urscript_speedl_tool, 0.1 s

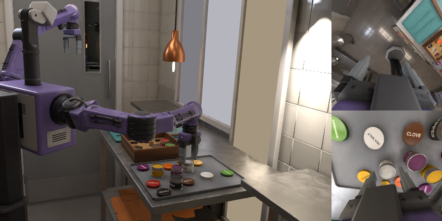R 119 501 1265, 0 100 0, -73 0 -68, 64. L -528 89 1800, 0 100 0, 82 0 -57, 94. Base. Camera 561, 1 22 97, 100 -4 0

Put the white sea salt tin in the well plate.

speedl(in_tool([-0.001, -0.001, 0.035, 0.00, 0.00, 0.00]), a=5) # right
rq_move(82) # right
speedl(in_tool([0.000, 0.000, 0.000, 0.00, 0.00, 0.00]), a=5) # left
rq_move(0) # left
set_base([0.000, 0.000, 0.00])
